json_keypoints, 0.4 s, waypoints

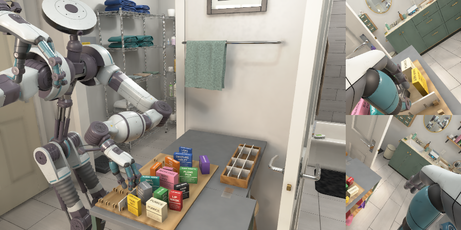R 405 -563 1390, 0 0 -100, 100 0 0, 119, tips 21 -14 152, 30 130 154, 6 130 155. L 483 -281 916, 24 -4 -97, -96 15 -24, 18, tips 22 -39 153, 34 -78 155, 9 -77 154. Base. Camera 951 -1081 1490, -31 90 -29, 95 32 -1
{"right": {"points": [405.2, -562.9, 1510.4, 335.6, -562.7, 1390.5, 474.6, -562.6, 1390.4], "thumb": [21.3, -13.6, 151.9], "index": [30.0, 129.6, 153.6], "middle": [5.7, 130.2, 154.5]}, "left": {"points": [454.2, -276.0, 1032.0, 464.3, -278.0, 911.0, 500.8, -283.6, 920.1], "thumb": [21.7, -39.0, 153.4], "index": [34.0, -77.6, 154.7], "middle": [9.0, -77.3, 154.1]}, "base": [0.0, 0.0, 0.000]}

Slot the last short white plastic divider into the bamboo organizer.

{"right": {"points": [405.3, -563.1, 1510.3, 335.7, -562.8, 1390.3, 474.7, -562.7, 1390.2]}, "left": {"points": [452.8, -276.1, 979.8, 462.6, -278.0, 858.6, 499.6, -283.7, 867.9], "thumb": [21.6, -39.1, 153.4], "index": [34.0, -77.8, 154.7], "middle": [9.0, -77.4, 154.1]}, "base": [0.0, -0.2, 0.000]}
